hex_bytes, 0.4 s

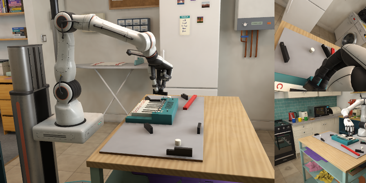R 102 307 1392, 2 100 -1, 59 -1 80, 7, tips 21 53 177, 34 82 178, 9 81 178, -14 60 79, -31 59 72. Base. Camera 434, -1 22 97, 100 3 0

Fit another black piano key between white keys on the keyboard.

85E69390D8028083AEFFF800800800800800800800800800800800800800800800800800800
